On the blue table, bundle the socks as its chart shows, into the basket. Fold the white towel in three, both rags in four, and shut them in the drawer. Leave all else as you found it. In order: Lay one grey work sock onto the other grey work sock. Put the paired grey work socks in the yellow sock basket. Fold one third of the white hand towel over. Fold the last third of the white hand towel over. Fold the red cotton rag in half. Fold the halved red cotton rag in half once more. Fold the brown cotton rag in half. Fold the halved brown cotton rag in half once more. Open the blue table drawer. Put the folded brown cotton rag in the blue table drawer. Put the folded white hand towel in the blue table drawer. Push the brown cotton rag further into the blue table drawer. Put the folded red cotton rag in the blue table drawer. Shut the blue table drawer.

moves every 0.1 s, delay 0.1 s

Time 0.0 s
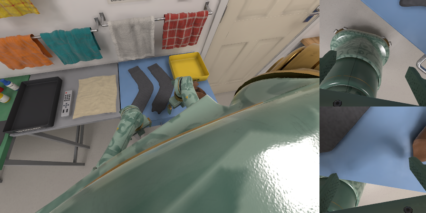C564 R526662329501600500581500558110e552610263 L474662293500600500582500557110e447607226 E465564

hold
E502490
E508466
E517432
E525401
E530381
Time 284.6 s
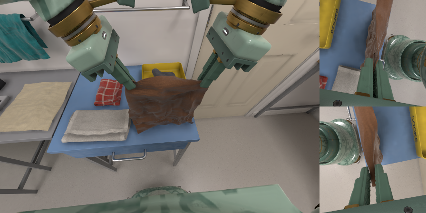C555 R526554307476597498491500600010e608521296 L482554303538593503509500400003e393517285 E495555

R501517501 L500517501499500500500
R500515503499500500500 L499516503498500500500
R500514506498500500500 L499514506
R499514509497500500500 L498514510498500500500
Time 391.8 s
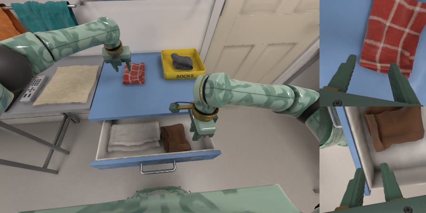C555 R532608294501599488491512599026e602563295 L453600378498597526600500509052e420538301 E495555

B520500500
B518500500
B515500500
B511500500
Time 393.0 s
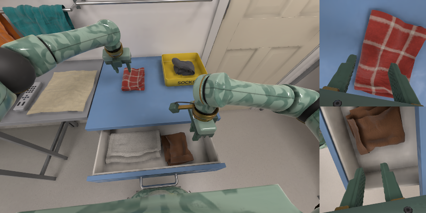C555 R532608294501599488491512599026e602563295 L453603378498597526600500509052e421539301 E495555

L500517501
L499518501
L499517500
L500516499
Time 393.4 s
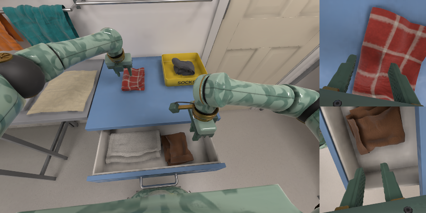C555 R532608294501599488491512599026e602563295 L453610379498597526600500509052e423544301 E495555

L500514500
L500512500
L500508500
L500504499
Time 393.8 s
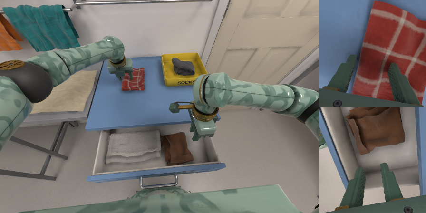C555 R532608294501599488491512599026e602563295 L453617379498597526600500509052e424547301 E495555

hold
L500500499
hold
L500500500500500500491
L501499500
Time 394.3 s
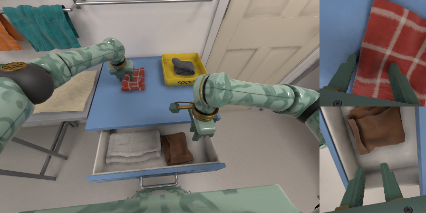C555 R532608294501599488491512599026e602563295 L453618379498597526600500509052e425548301 E495555

L503499500500500500485
L503499500
L503500499500500500490
L503500499
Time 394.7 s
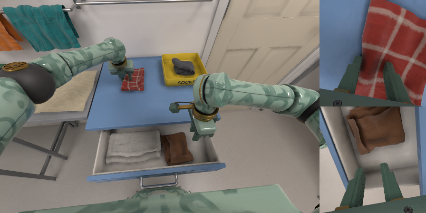C555 R532608294501599488491512599026e602563295 L454618379498597526600500509035e425548301 E495555

L504500500500500500490
L504500500500500500490
L503500500500500500492
L503500500500500500492
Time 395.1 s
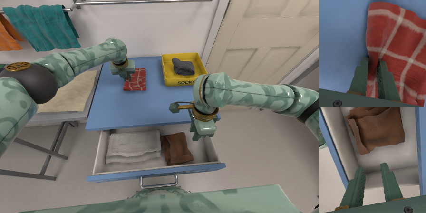C555 R532608294501599488491512599026e602563295 L455618379498597526600500509016e427548301 E495555

L503500500500500500495
L503500500
L503501499
L502502499
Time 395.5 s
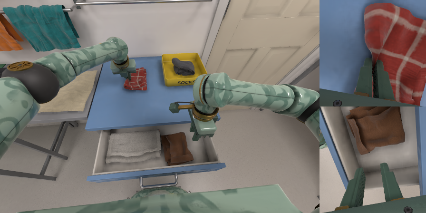C555 R532608294501599488491512599026e602563295 L456617380498596526600500509005e428548301 E495555

hold
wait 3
L502496499
L503489499
L504481500500500500490
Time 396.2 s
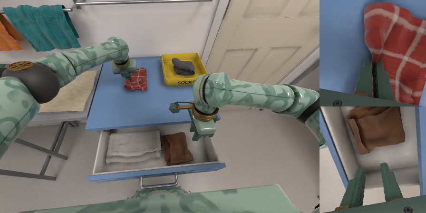C555 R532608294501599488491512599026e602563295 L457617379498596526600500509004e428548301 E495555

L505474500
L505469498
L505468495e494479502
L504468490
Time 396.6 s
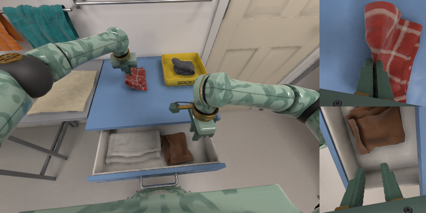C555 R532608294501599488491512599026e602563295 L459607379498596526600500509004e426543302 E495555

L505468484
L505473479499500500500
L506478476
L507486475
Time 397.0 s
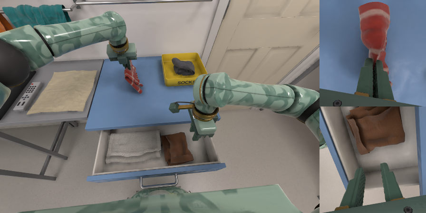C555 R532608294501599488491512599026e602563295 L461593372497596526600500509004e418532300 E495555

L506491474
L506495471
L506496469
L507497468
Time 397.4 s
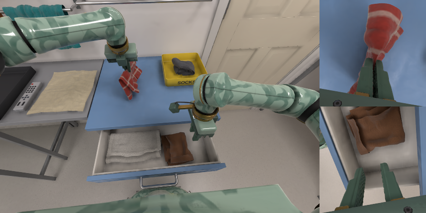C555 R532608294501599488491512599026e602563295 L463590362497596526600500509004e413529298 E495555

L506497470
L505498474
L504500480
L502500489
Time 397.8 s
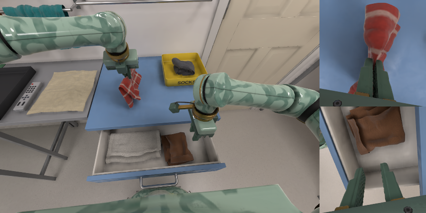C555 R532608294501599488491512599026e602563295 L466589350497597526600500509004e408526296 E495555

hold
hold
hold
hold
